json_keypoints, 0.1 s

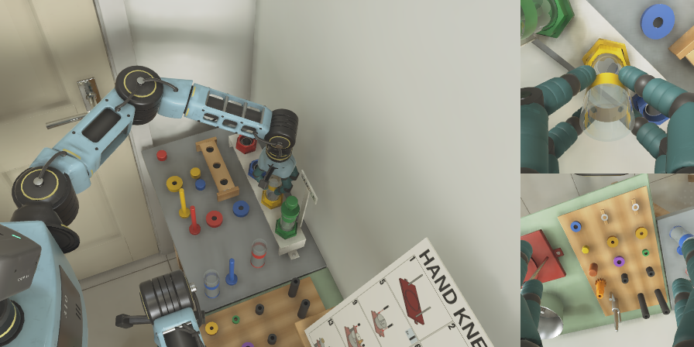R 284 29 282, 0 0 -100, 0 100 0, 112, tips 19 -66 131, 19 66 131, -19 66 131, -19 -66 131. L 512 430 131, 0 0 -100, -86 50 0, 17, tips 19 16 131, 19 -17 132, -19 -16 131, -19 17 132. Base. Camera 359 -248 1308, 9 51 -85, 100 -8 5
{"right": {"points": [284.2, 28.7, 401.9, 284.0, -37.3, 282.0, 284.0, 94.4, 281.8], "thumb": [18.6, -65.9, 131.2], "index": [18.6, 65.7, 131.2], "middle": [-18.6, 65.7, 131.2], "ring": [-18.6, -65.7, 131.2]}, "left": {"points": [511.8, 429.9, 251.2, 496.3, 438.9, 131.2, 527.9, 420.5, 131.3], "thumb": [18.7, 16.2, 131.4], "index": [18.6, -16.5, 132.0], "middle": [-18.6, -16.2, 131.5], "ring": [-18.6, 16.6, 131.8]}, "base": [0.0, 0.0, 0.000]}

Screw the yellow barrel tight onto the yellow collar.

{"right": {"points": [284.3, 28.8, 401.9, 284.0, -37.2, 281.9, 284.0, 94.5, 281.8]}, "left": {"points": [512.2, 430.1, 250.3, 505.7, 437.2, 130.2, 519.0, 422.2, 130.3], "thumb": [18.7, 9.3, 128.4], "index": [18.6, -3.5, 126.5], "middle": [-18.6, -4.8, 126.9], "ring": [-18.6, 5.2, 126.8]}, "base": [0.0, -0.1, 0.000]}
